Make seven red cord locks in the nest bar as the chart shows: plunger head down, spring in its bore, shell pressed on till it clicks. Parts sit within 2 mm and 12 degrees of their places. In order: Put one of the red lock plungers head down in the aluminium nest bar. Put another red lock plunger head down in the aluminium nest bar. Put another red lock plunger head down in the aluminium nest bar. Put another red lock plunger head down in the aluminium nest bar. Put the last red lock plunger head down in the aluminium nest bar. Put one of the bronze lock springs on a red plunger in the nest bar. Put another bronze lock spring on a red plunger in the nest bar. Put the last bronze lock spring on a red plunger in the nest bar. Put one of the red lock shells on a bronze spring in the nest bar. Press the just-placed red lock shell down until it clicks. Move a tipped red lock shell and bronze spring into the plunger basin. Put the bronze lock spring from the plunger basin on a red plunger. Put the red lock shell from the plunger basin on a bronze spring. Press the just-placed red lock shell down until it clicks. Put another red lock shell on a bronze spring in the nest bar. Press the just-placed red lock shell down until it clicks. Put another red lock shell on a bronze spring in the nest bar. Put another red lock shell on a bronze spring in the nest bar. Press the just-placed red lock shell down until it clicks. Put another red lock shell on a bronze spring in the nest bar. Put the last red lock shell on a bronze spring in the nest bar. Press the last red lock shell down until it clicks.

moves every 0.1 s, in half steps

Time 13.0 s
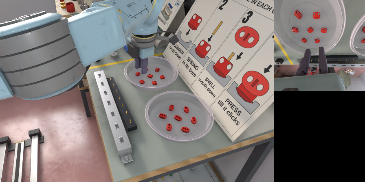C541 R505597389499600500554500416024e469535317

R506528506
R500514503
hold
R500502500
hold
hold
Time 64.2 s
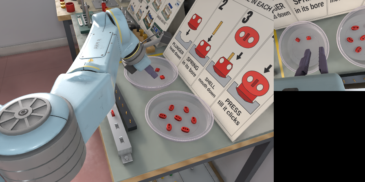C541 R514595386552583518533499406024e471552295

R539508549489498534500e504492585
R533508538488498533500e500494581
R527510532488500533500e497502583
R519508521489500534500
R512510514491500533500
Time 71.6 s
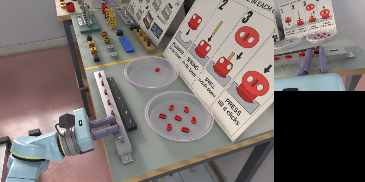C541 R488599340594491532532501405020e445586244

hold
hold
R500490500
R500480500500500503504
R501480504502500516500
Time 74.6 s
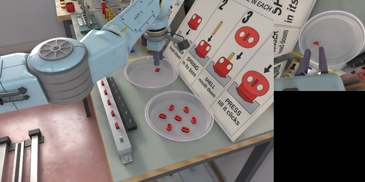C541 R517598404506600502458504409024e468554335

R504506504493510519500
R501508501
R501508499
hold
hold
hold
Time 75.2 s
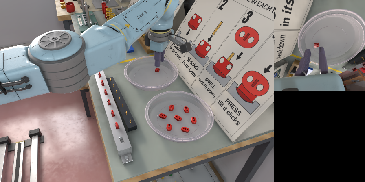C541 R517599404500600500456500410024e465554343

hold
R501516501
R504534501
R504536501
R503522500
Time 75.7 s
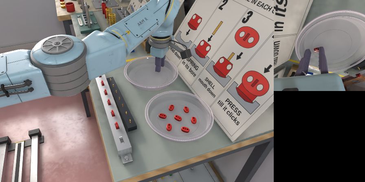C541 R518605404500600500456500410024e465556343

R500514500
R500508500
hold
R500500500
R500500500500500500486
hold
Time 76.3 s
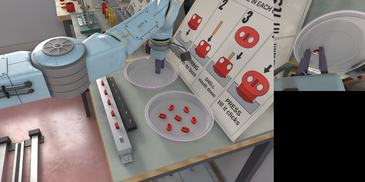C541 R518607404500600500456500410022e465558343

hold
hold
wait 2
R500500500500500500490
hold
hold
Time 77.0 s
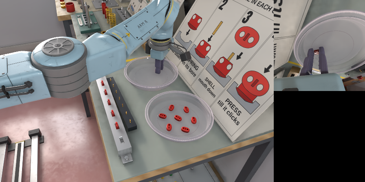C541 R518607404500600500456500410015e465558343

hold
hold
R500492500
R500484500501498499500
R499482496503494489500
R497484489505488477500
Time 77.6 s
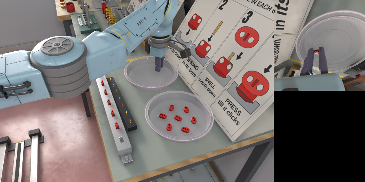C541 R518604404504600500458502409015e466556340

R495486479508486472500
R491484472509484470500
R487484462508484472500
R485486455507484470500
R482486447505484469500
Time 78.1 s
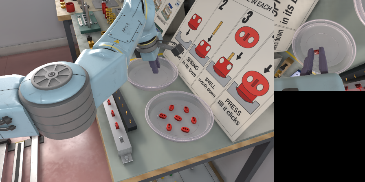C541 R515600395531595510474518405015e471555314

R479486441505486469500
R478488434502486469500
R476490433501486470500
R475490428502486469500
R475490425502488469500
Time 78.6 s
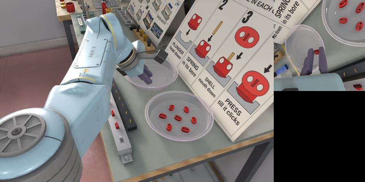C541 R509596377556581519494526404015e470553287

R475492423501488467500
R475492423498488468500e469594411
R475494420498490468500e460612409
R477496420499492466500
R475496425498492465500
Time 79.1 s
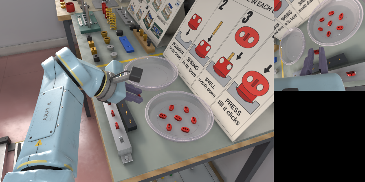C541 R501594356576560526513525404015e461569262

R476500430497492466500
R479498432497492466500e442546425
R479498435497494466500e444528429
R482502444497494466500e451500439
R485502449495494465500e451504444
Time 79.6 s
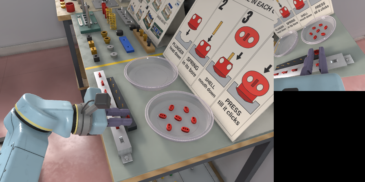C541 R495593338589534530526516405015e446576242

R487504456494496466500e451524456
R490504465495498465500e456532465
R493506476495498465500e463538478
R494508486495498468500e473534488
R496508493497498477500e487516496
